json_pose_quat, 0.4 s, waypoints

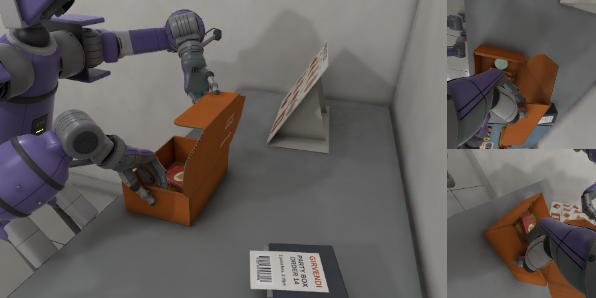R 458 -114 907, 47 0 -88, -12 99 -6, 3, tips 16 36 124, 21 55 125, 2 53 125, -13 51 122. L 525 92 1076, 73 -67 -14, 19 0 98, 0, tips 13 -36 124, 21 -47 124, 4 -50 124, -14 -52 123. Base. Camera 794 -613 1336, -29 83 -47, 94 34 0
{"right": {"position": [0.458, -0.114, 0.907], "rotation": [0.240, -0.065, 0.968, -0.014], "gripper": 0.003, "thumb": [0.016, 0.036, 0.124], "index": [0.021, 0.055, 0.125], "middle": [0.002, 0.053, 0.125], "ring": [-0.013, 0.051, 0.122]}, "left": {"position": [0.525, 0.092, 1.076], "rotation": [0.617, 0.670, 0.346, 0.225], "gripper": 0.000, "thumb": [0.013, -0.036, 0.124], "index": [0.021, -0.047, 0.124], "middle": [0.004, -0.050, 0.124], "ring": [-0.014, -0.052, 0.123]}, "base": [0.000, 0.000, 0.000]}

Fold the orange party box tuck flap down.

{"right": {"position": [0.459, -0.114, 0.907], "gripper": 0.000, "thumb": [0.017, 0.059, 0.115], "index": [0.020, 0.041, 0.119], "middle": [0.003, 0.048, 0.122], "ring": [-0.012, 0.047, 0.120]}, "left": {"position": [0.524, 0.091, 1.074], "rotation": [0.606, 0.674, 0.366, 0.209], "thumb": [0.017, -0.059, 0.115], "index": [0.019, -0.037, 0.119], "middle": [0.004, -0.046, 0.121], "ring": [-0.012, -0.045, 0.120]}}
